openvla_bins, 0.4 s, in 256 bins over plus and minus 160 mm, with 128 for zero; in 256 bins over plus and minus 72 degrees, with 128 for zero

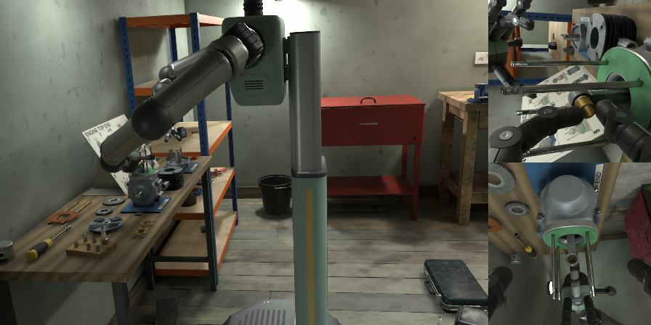R -359 -92 1768, -6 87 -49, 99 -2 -14, 100, tips 0 -60 145, 23 102 129, 0 58 147, -23 103 129. L -377 -15 1625, 12 -4 99, 0 100 4, 10, tips 0 32 148, 23 -105 127, 0 4 137, -23 -104 128. Base. Camera 596, -5 -96 -27

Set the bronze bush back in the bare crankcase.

128 128 128 128 128 128 202 128 128 128 128 128 128 128 128 128 128 128 128 128 127 131 128 128 128 0 128 128 128 128 128 128 128 128 128 128 128 128 128 128 128
